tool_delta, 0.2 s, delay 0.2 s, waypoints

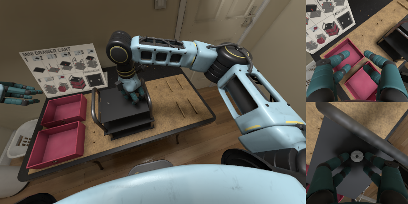R -89 365 283, 0 100 0, 75 0 -67, 33, tips 18 -25 131, 19 25 131, -19 23 130, -19 -23 130. L -479 316 258, 23 82 52, 91 0 -41, 30, tips 19 22 131, 19 -24 131, -19 -23 131, -19 22 131. Base. Camera 594, 0 82 58, 100 0 0

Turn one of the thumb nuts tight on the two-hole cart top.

R500503500500500479499t500500500i500500500m500501500r500499501 L499500500500500500499t500500500i500500500m500499500r500500500 B500500500
